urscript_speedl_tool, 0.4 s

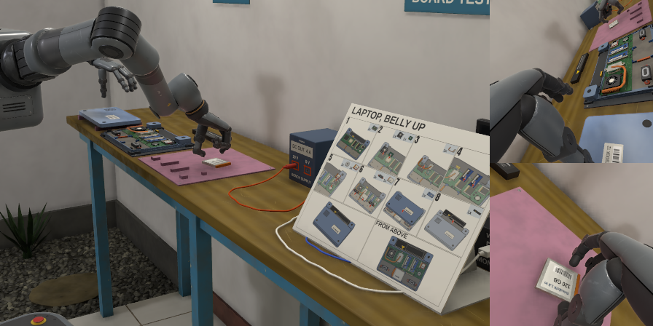R -90 458 1694, -2 100 -2, 84 2 54, 34, tips 17 12 111, 27 81 113, 6 44 75, -13 40 67. L -469 367 2239, 24 97 -11, -87 26 42, 96, tips 17 13 122, 29 -106 123, 6 -107 125, -18 -107 121. Base. Camera 490, 0 27 96, 100 0 0

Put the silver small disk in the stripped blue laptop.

speedl(in_tool([-0.002, 0.001, 0.014, -0.01, 0.00, -0.01]), a=5) # right
rq_move(166) # right
set_thumb([0.000, 0.000, 0.000]) # right
set_index([0.000, 0.000, 0.000]) # right
set_middle([0.000, 0.000, 0.000]) # right
set_ring([0.000, 0.000, 0.000]) # right
speedl(in_tool([0.000, 0.000, 0.000, 0.00, 0.00, 0.00]), a=5) # left
rq_move(0) # left
set_thumb([0.000, 0.000, 0.000]) # left
set_index([0.000, 0.000, 0.000]) # left
set_middle([0.000, 0.000, 0.000]) # left
set_ring([0.000, 0.000, 0.000]) # left
set_base([0.000, 0.000, 0.000])
